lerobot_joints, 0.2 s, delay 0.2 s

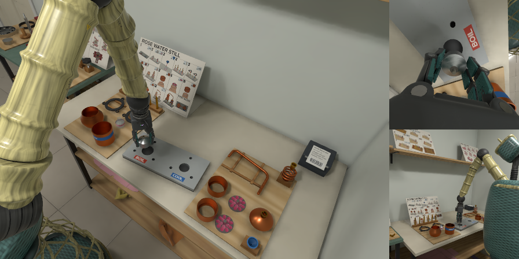R joints 142 5 6 126 -24 -18 -19, 590 -200 83, 0 1 -100, -68 73 1, 50. Torso joints 589. Base. Camera 30 -694 913, 63 28 -72, 46 -89 5
{"j1.pos": 141.7, "j2.pos": 5.2, "j3.pos": 5.6, "j4.pos": 125.6, "j5.pos": -23.7, "j6.pos": -17.7, "j7.pos": -19.3, "grip.pos": 45, "t1.pos": 589.4, "forward.pos": 0.0, "left.pos": 0.0, "turn_left.pos": 0.0}

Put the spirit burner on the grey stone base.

{"j1.pos": 140.2, "j2.pos": 5.5, "j3.pos": 3.9, "j4.pos": 126.2, "j5.pos": -24.6, "j6.pos": -15.4, "j7.pos": -19.9, "grip.pos": 36, "t1.pos": 589.5, "forward.pos": 0.0, "left.pos": 0.0, "turn_left.pos": 0.0}
